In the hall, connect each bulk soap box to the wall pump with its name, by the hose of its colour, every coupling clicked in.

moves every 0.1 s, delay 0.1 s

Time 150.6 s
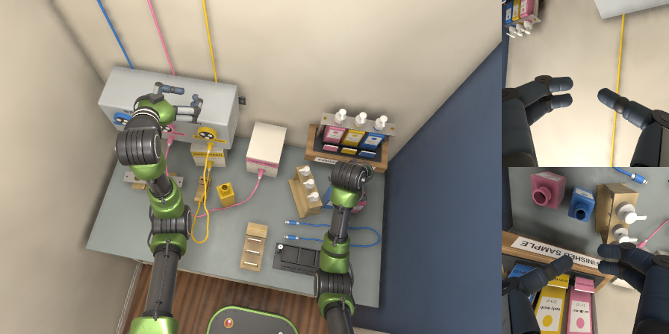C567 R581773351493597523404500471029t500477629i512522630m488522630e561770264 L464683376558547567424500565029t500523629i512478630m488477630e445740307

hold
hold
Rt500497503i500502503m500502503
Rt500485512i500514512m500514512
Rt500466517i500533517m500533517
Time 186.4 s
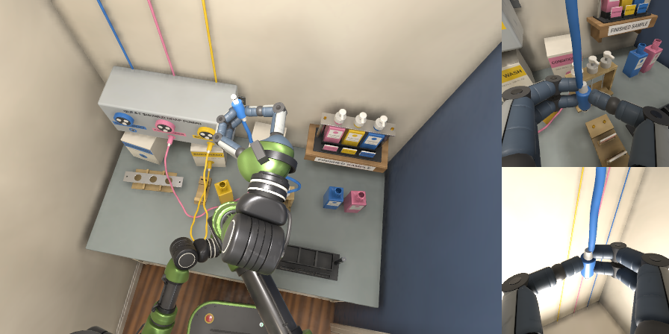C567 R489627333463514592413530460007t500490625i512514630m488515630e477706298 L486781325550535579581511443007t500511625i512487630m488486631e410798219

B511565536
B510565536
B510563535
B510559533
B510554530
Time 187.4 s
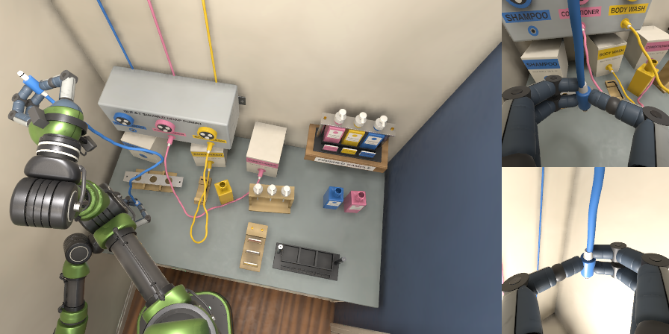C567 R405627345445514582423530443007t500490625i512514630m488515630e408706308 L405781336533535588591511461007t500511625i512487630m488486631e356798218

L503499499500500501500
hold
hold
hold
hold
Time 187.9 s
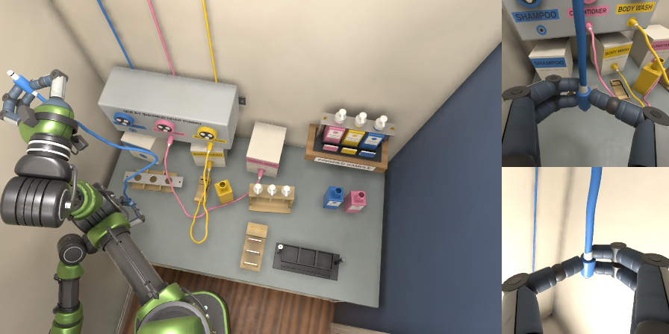C567 R404627345444514582424530443007t500490625i512514630m488515630e404706309 L402781336532535588592512462007t500511625i512487630m488486631e354798217

hold
hold
hold
hold
hold
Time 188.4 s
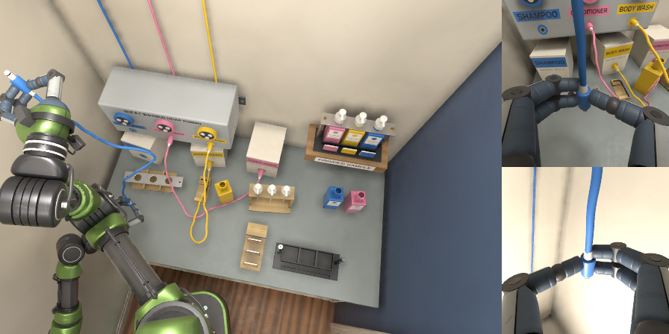C567 R402627345444514582424530443007t500490625i512514630m488515630e404706308 L401781336532535588592511462007t500511625i512487630m488486631e354798217

hold
hold
hold
R501502498 L501502499
R501509498e501511501 L501509499e500509501
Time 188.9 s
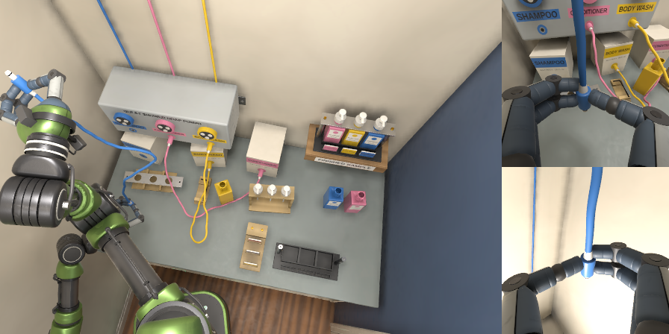C567 R402627345444514582424530443007t500490625i512514630m488515630e404706308 L401781336532535588592511462007t500511625i512487630m488486631e354798217

R501519498e501520501 L501519499e500518500
R501526499e501528501 L501527499e500525500
R501529499e501530501 L500529499e500526499
R501527499e501529501 L500527499e500526500
R501521498e501523501 L500521499e501526503
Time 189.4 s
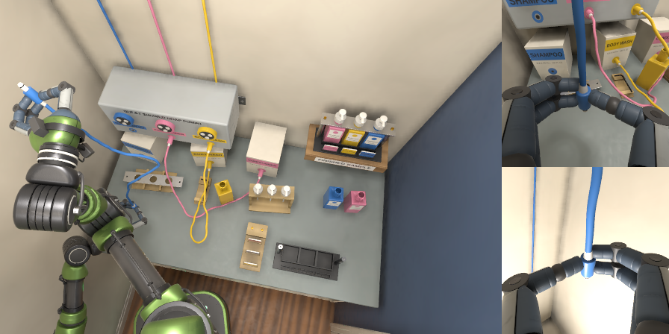C567 R402637345444514582424530443007t500490625i512514630m488515630e404715308 L401791336532535588592512462007t500511625i512487630m488486631e354805217

R502511498 L501511499e501519504
hold
hold
R501500498
hold
hold
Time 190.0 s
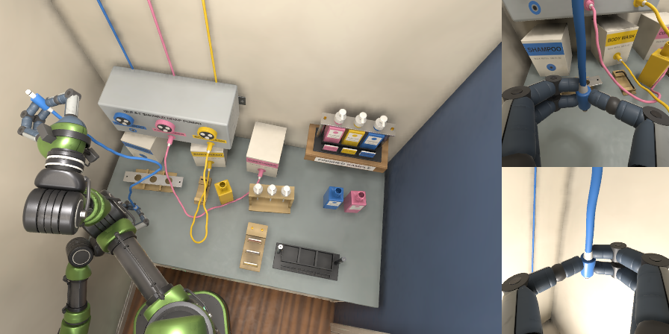C567 R403641345444514582424530443007t500490625i512514630m488515630e404720308 L401795336532535588592512462007t500511625i512487630m488486631e354812217

L499502498502501504500
R501500499 L498503498503503508500
L495505497506506515500
L493506496508508520500
L491507495510510524500
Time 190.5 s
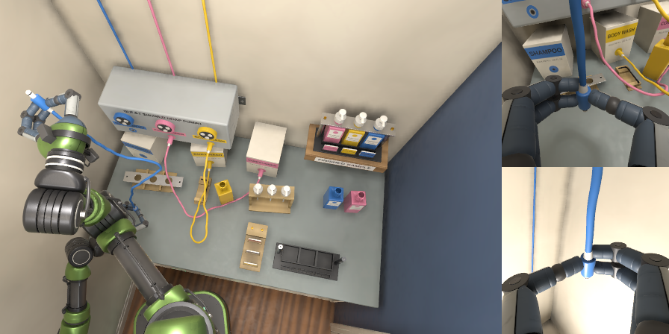C567 R402641345444514582424530443007t500490625i512514630m488515630e404721308 L400796335532535588588524459007t500511625i512487630m488486631e354812217

L491508494510511525500
L490508495510512526500
L490508495510512527500
L490508495509512527500
L490508495509512527500
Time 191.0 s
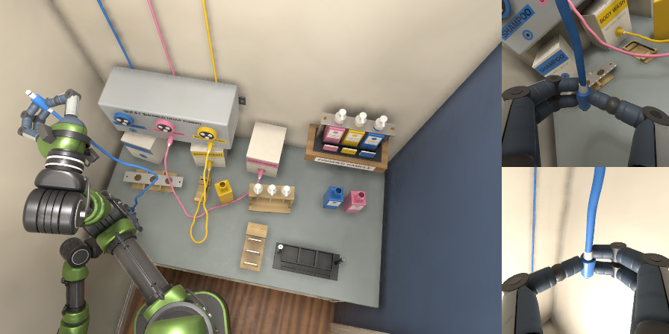C567 R402641345444514582424530443007t500490625i512514630m488515630e404721308 L395800333535533588563561452007t500511625i512487630m488486631e354812218

L489507495508513527500
R501501498 L489507495508513527500
R499508499498500501500 L488506495508513527500
R497519500496500502500 L488506495508513527500
R493534501493499503500 L488506495507514527500
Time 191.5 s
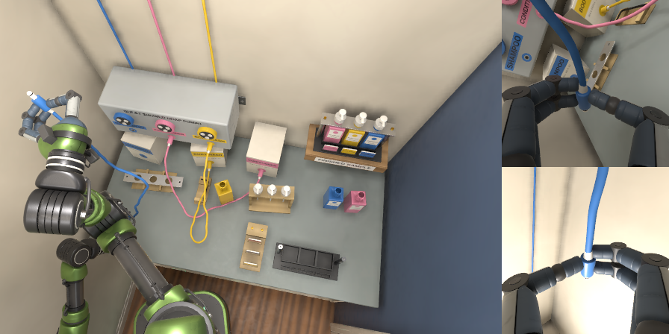C567 R402644345444515581424528442007t500490625i512514630m488515630e404723308 L390803331538537585518587454007t500511625i512487630m488486631e354812219

R490547502491499504500 L489506495507514527500
R487557502489499504500 L489505495506514527500
R486562502488499505500 L488505496506514527500
R485564502487499504500 L488504496506514527500
R485565502487499504500 L488504496506514527500
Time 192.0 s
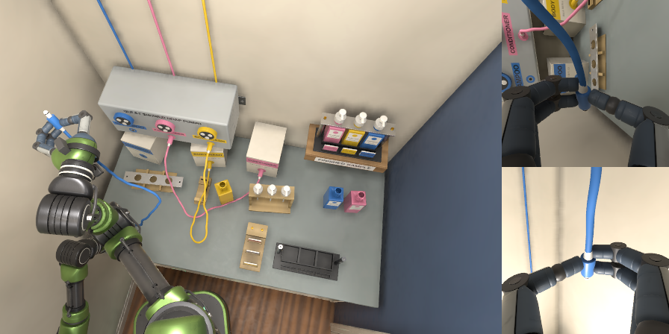C567 R397666346442522578423515438007t500490625i512514630m488515630e404737306 L385806330540543581477590463007t500511625i512487630m488486631e354812219

R485565502487500504500 L488503495505514527500
R486566502488500503500 L488503495505514527500
R487565503488501503500 L488502495504514527500
R488565503487501503500 L488502496504514528500
R488565504487502503500 L488502496504514528500
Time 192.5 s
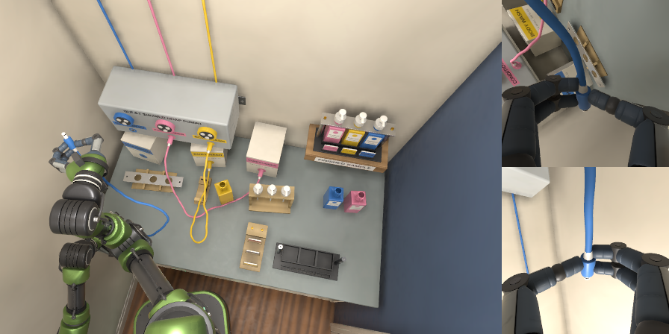C567 R389698348440534572422497437007t500490625i512514630m488515631e409764297 L378808328537554576433571482007t500511625i512487630m488486631e354812218

R488566504487502502500 L488502496503514528500
R489566506487503502500 L488501496503514527500
R490566506486503502500 L489501496502513527500
R491565507486504502500 L489500496502513528500
R491565508486504501500 L489500496502513528500
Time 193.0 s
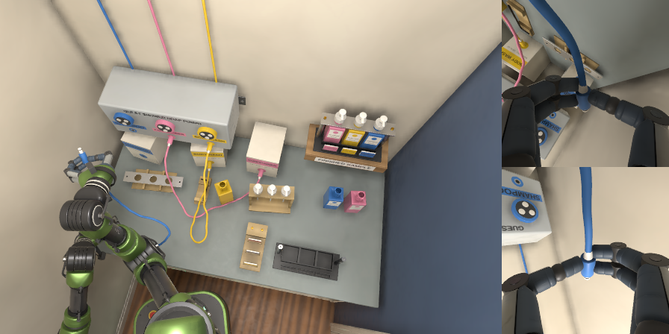C567 R384725351441545567421483442007t500490625i512514630m488515631e416779289 L373809327529564571409542499007t500511625i512487630m488486631e353812217

R491565509487505501500 L489500496501513527500
R492566510487505501500 L490500496501512525500
R492566510487506501500 L492499497500510521500
R493565511486506501500 L495499498500507515500
R494565511486507501500 L498499499500504509500
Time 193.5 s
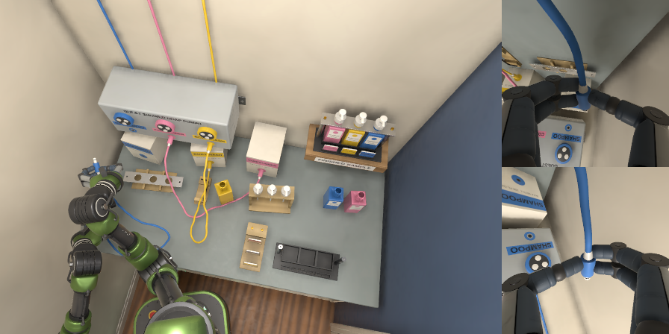C567 R380755355445557561417471453007t500490625i512514630m488515631e425791280 L368809325516571568402505518007t500511625i512487630m488486631e351811214

R495565512487507502500
R496566511487508502500 L500500499
R496565511487508502500
R497565512487508501500
R498565513487508501500
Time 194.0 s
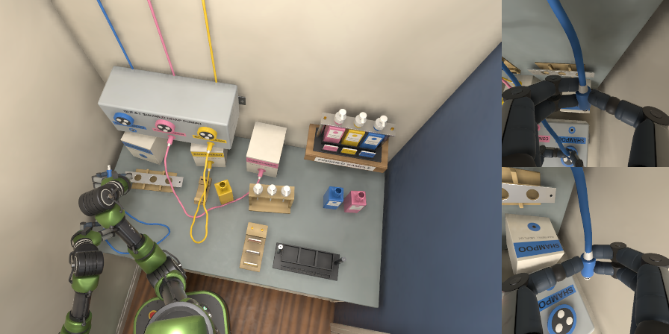C567 R378787361451568554413460471007t500490625i512514630m488515631e432797275 L368809325513572568402500520007t500511625i512487630m488486631e351811213

R499566514487509502500
R500565514487510503500
R501564517486511503500
R503562520486512504500
R504558526486513505500
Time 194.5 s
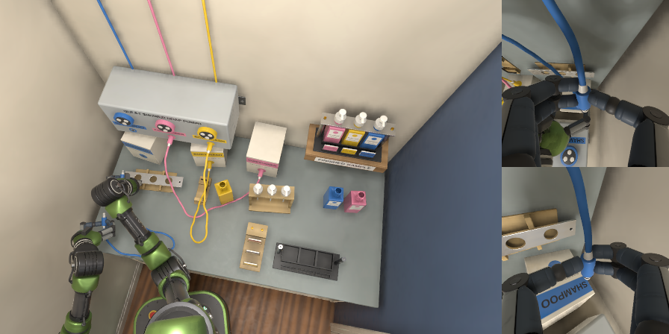C567 R378814368455576547412453491007t500490625i512514630m488515631e434798276 L368809325514572568402500520007t500511625i512487630m488486631e351811213

R507552530487514506500
R509538532489514506500
R510524532492512506500
R509510527495507504500
R508503521498503502500
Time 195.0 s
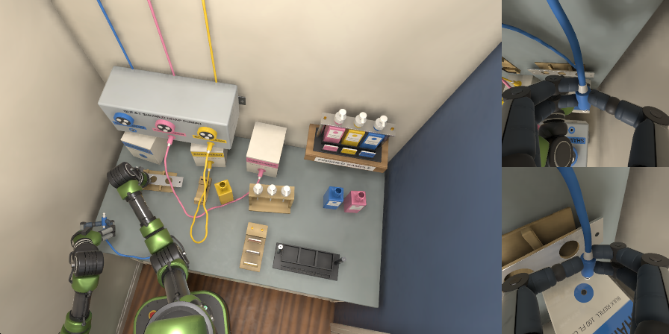C567 R381833382457580542418446518007t500490625i512513630m488515631e434790288 L368809325514572568402500520007t500511625i512487631m488486631e351811213

R505499512
R503499505
hold
hold
hold
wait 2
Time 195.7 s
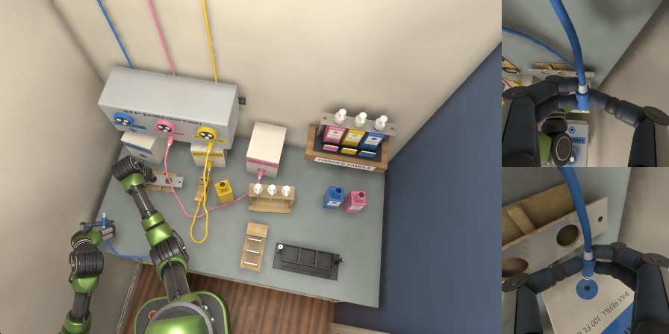C567 R382833386457580542418446518007t500490625i512513630m488515631e434788291 L368809325514572568402500520007t500511625i512487631m488486631e351811213

R500499500
hold
hold
R500499499
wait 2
R503498504501501500500
R505498509
R507498513
R506498513501500500500
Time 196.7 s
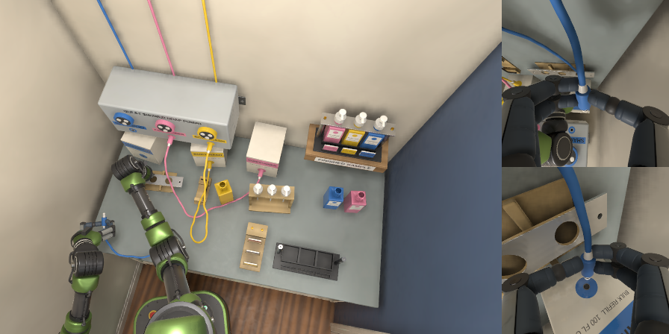C567 R383833387457580543418446519007t500490625i512513630m488515631e434788291 L368809325514572568402500520007t500511625i512487631m488486631e351811213

R505498512
R504499510
R505499509
R505499509
R504498510
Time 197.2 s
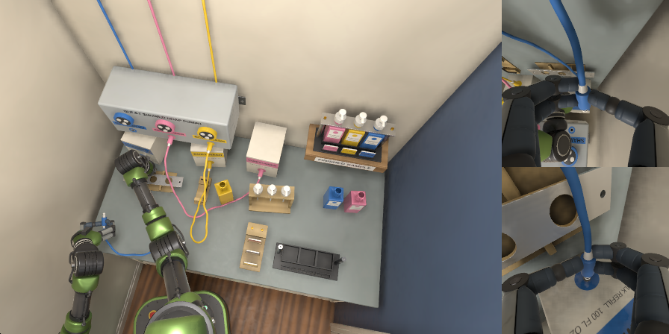C567 R385833393457579543418446518007t500490625i512513630m488515631e434785295 L368809325514572568402500520007t500511625i512487631m488486631e351811213

R504499510
R505499511
R505499511
R506498513
R506498516
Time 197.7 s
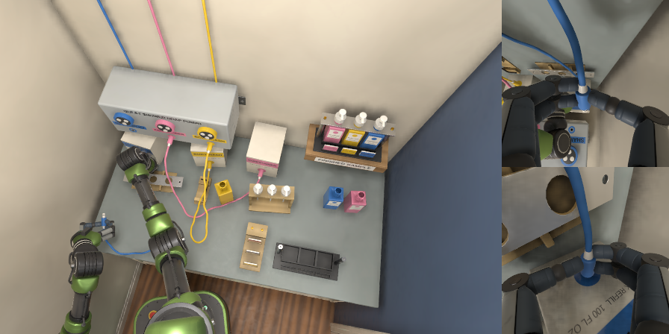C567 R386833396457580543418446518007t500490624i512514630m488515631e434782298 L367809325514572568402500520007t500511625i512487631m488486631e351811213

R507499517
R507498517
R508498517
R508498517
R508498515
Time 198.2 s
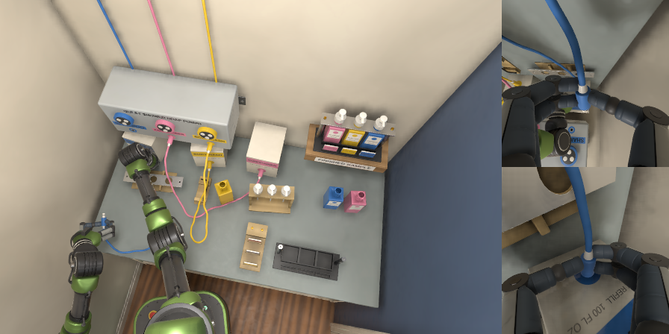C567 R387833400457579543418446518007t500490624i512514630m488515631e434778301 L367809325514572568402500520007t500511625i512487631m488486631e351811214

R508498515
R507498513
hold
hold
hold
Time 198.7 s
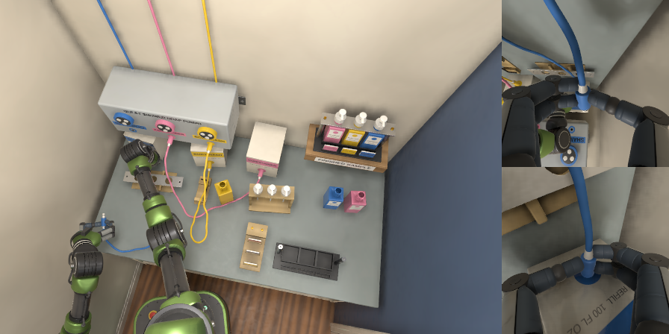C567 R388833403457579543418446518007t500490624i512514630m488515631e434776304 L367809325514572568402500520007t500511625i512487631m488486631e351811213

R504498506
R503497503
R502498500
R501498497
hold
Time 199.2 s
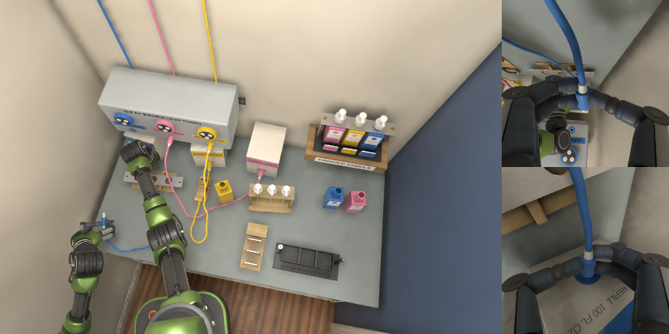C567 R388833403457579544418446518007t500490624i512514630m488515631e434777303 L367809326514572568402500520007t500511625i512487631m488486631e351811214

hold
hold
R502498498t500518487
Rt500512492i500486491m500484490
Rt500498501i500498497m500497497
Rt500488505i500507500m500505500
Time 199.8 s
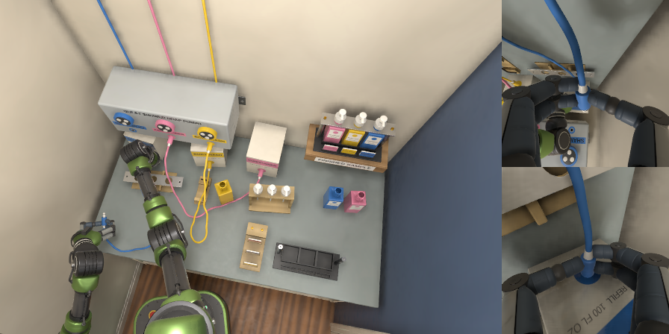C567 R388833402457579543418446518007t500490624i512514630m488515631e434777303 L368809326514572568402500520007t500511625i512487631m488486631e351811213

Rt500487505i500509500m500507500
Rt500487505i500509500m500507500
Rt500494502i500504500m500504500
Rt500499500m500501500
Ri500499500
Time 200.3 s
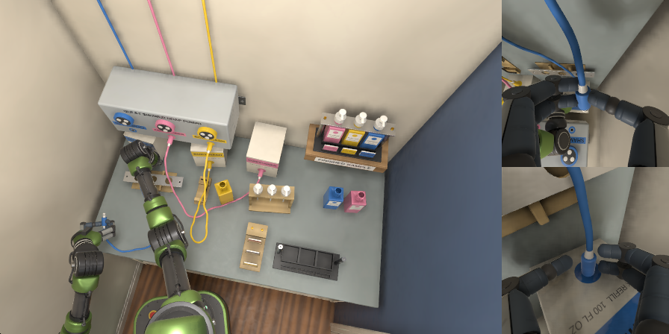C567 R388833402457579543418446518030t500476630i512523630m488523631e434778302 L368809325514572568402500520007t500511625i512487631m488486631e351811213

hold
R501498497
R502494494
R504489489
R506483484
R506479479501500499500
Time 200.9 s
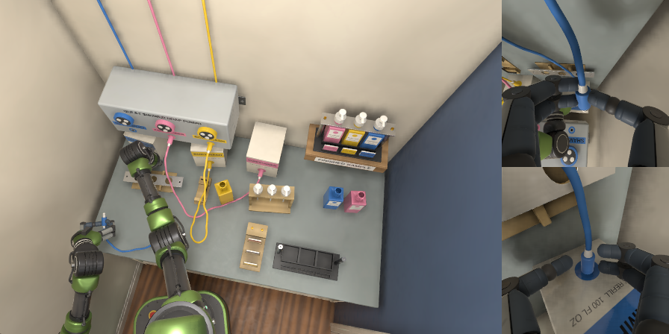C567 R389830400457579543418446518029t500476629i512522630m488522631e434779301 L368809325514572568402500520007t500511625i512487631m488486631e351811213

R500474476503499496500
R493469474506498491500
R489460471509497488500
R489453468512497488500
R495449465513497490500
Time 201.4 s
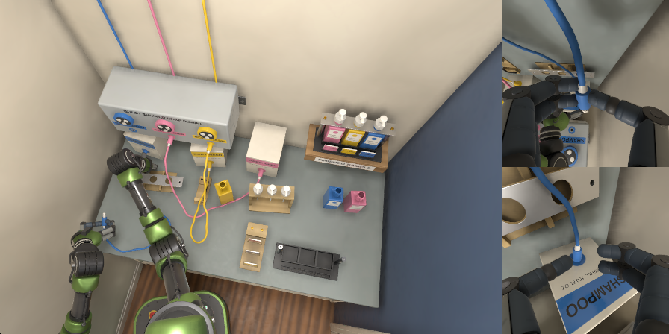C567 R387815388466579550411455511029t500476629i512522630m488522631e432788290 L367809325514572568402500520007t500511625i512487631m488486631e351811213

R502447465513497493500
R512446467513497497500
R520447470513496499500
R530450474512494501500
R537453477511493503500
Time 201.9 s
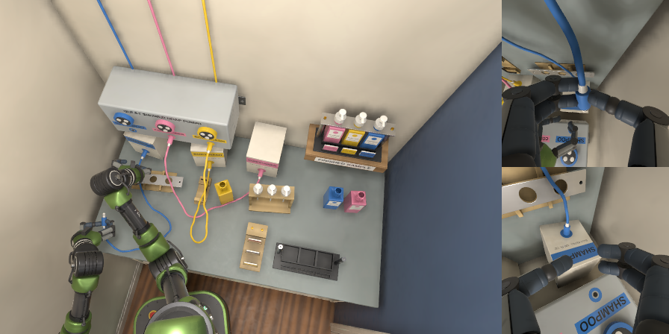C567 R391794375468571562409459499029t500476629i512522630m488522631e433794282 L368809325514572568402500520007t500511625i512487631m488486631e351811213

R545456480510492504500
R549459483510492504500 L501499500
R552463485509492504500 L503496507499500501500
R554466486508492504500 L506493517497501502500
R556469487508493503500 L511487533495501504500
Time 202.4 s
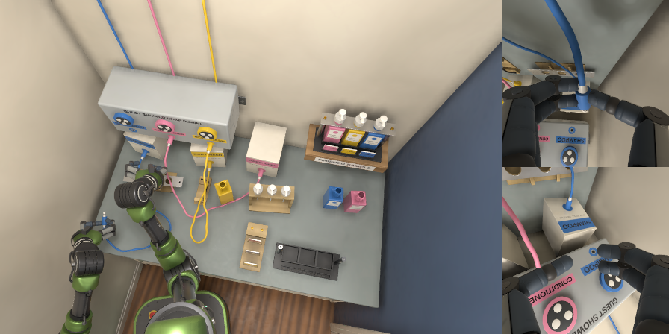C567 R413774366455558568413456480029t500477629i512522630m488522631e445801277 L368808328513573567402499520007t500511625i512487631m488486631e352812217

R557471488508494502500 L516483545492502506500
R559474489507495502500 L519478554490502508500
R560475489506495501500 L520476558489502508500
R561478490505495501500 L520474560488502508500
R561481491505496500500 L519473560488502508500
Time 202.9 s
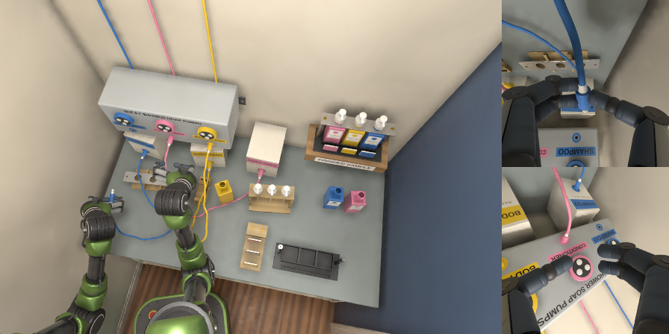C567 R436763362448551569416456469029t500477629i512522630m488522631e456802277 L375801348507582557403492523007t500511625i512487631m488486631e362809243

R562484494504496500500 L519472559487503508500
R563486496504497500500 L519473559487503508500
R562489498504496501500 L518473559487503508500
R558493500504497501500 L517476558487503508500
R547495501504497501500 L514481551489503507500
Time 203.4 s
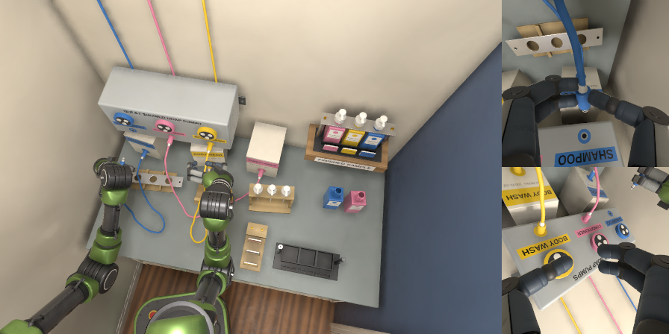C567 R466757360443545568419458460029t500477629i512522630m488522631e475801278 L385789377497593537406485530007t500511625i512487631m488486631e377787283

R534497501503498501500 L511488542491503506500
R518497499502498501500 L506494531494502503500
L503498523
L501499513500500500500
R499499499
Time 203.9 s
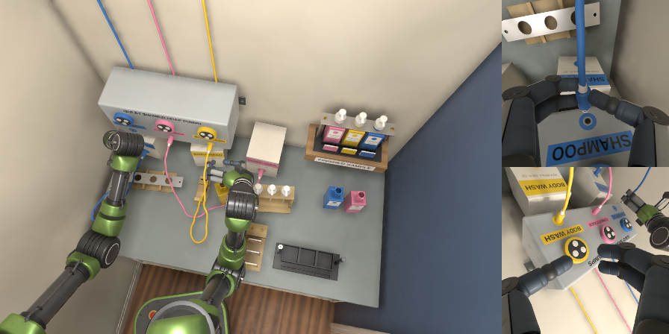C567 R475756361440543568420458457029t500477629i512522630m488522631e480801278 L388786391493596528408483534007t500511625i512487631m488486631e381772296

hold
hold
hold
hold
hold
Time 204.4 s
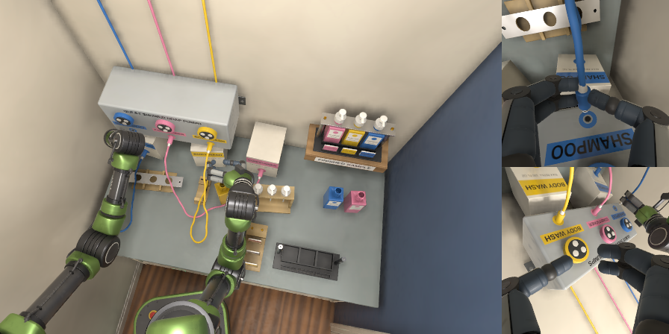C567 R475756361440543568420458457029t500476629i512522630m488522631e480801278 L388786391492596528408483534007t500511625i512487631m488486631e382772295

R497499499 L498499499
L497499498
hold
hold
L499499499
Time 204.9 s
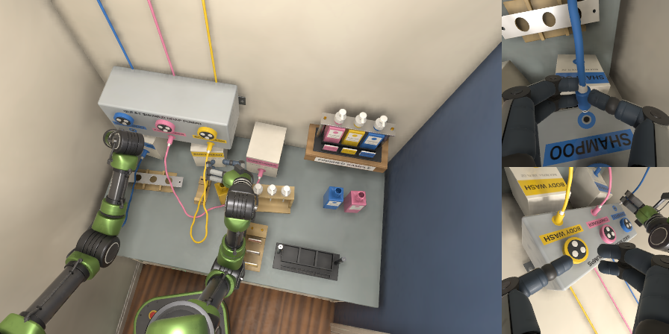C567 R475756361440543568420458457029t500477629i512522630m488522631e480801278 L388787391493596529408483534007t500511625i512487631m488486631e381772295

hold
hold
hold
hold
hold
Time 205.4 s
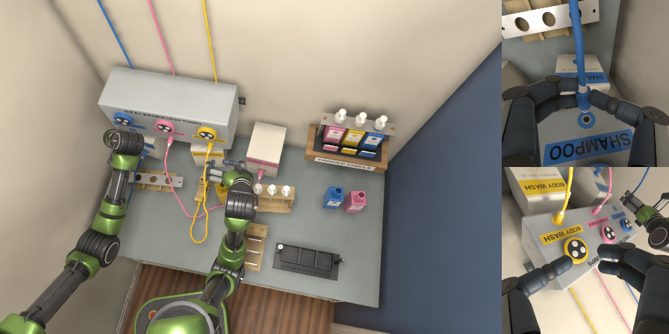C567 R475756361440543568420458457029t500477629i512522630m488522631e480801278 L388787392493596529408483534007t500511625i512487631m488486631e381772295

hold
hold
hold
hold
hold
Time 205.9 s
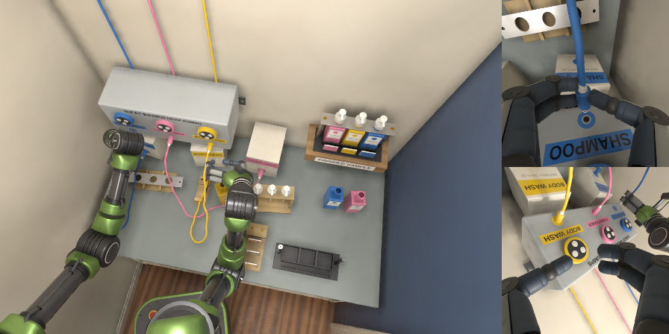C567 R475756361440543568420458457029t500477629i512522630m488522631e480801278 L388787392493596529408483534007t500511625i512487631m488486631e381772295

L500498504
L501498510499500500500
L502498513
L502498513
L502499511
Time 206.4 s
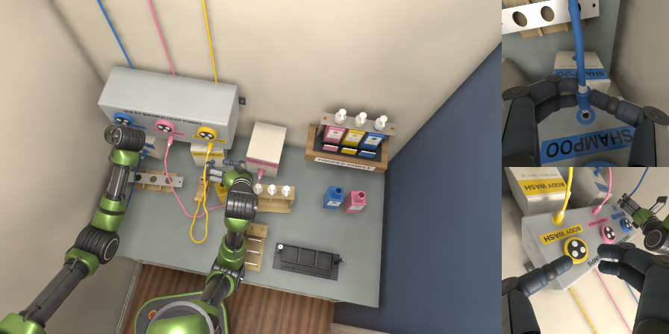C567 R475756361440543568420458457029t500477629i512522630m488522631e480801278 L389786396492596527408483534007t500511625i512487631m488486631e382768298

L501498510
L501498509
L501498509
L501499509
L502499510
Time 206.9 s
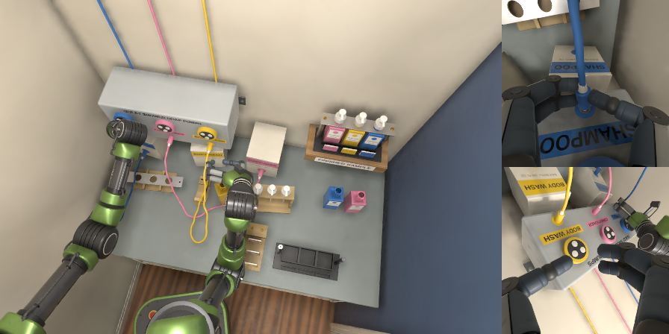C567 R475756361440543568420458457029t500477629i512522630m488522631e480801278 L389786400492596527408483534007t500511624i512487631m488486631e382763301

R499499499 L502499511
L502499512
hold
hold
hold
